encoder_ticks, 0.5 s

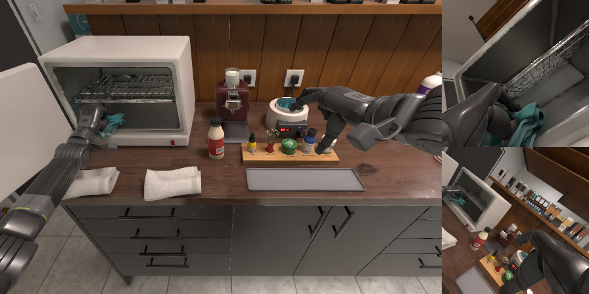R joints 83 69 -61 132 57 -59 49, 457 -189 1186, 44 18 -88, 81 33 48, 94, tips 15 -7 124, 24 101 125, 7 101 125, -10 41 66, -21 39 60. L joints 49 34 -30 50 31 11 13, 755 412 1040, 90 0 -44, -44 0 -90, 5, tips 8 -30 123, 23 -46 124, 7 -52 128, -10 -43 56, -22 -42 51. Torso joints 340. Base. Head 0 39. Camera 83 0 1442, 77 0 -64, 0 -100 0
2988,2831,1352,3550,2692,1381,2601,94,15,-7,124,24,101,125,7,101,125,-10,41,66,-21,39,60,2605,2434,1709,2612,2406,2178,2193,5,8,-30,123,23,-46,124,7,-52,128,-10,-43,56,-22,-42,51,340,0,0,2048,2047,2493

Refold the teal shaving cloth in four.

2988,2831,1352,3549,2692,1380,2601,93,15,-7,124,24,101,125,7,101,125,-10,41,65,-21,39,60,2572,2441,1746,2663,2409,2154,2173,0,19,-63,109,17,-30,116,3,-30,114,-11,-44,55,-22,-42,51,340,0,0,2048,2048,2491
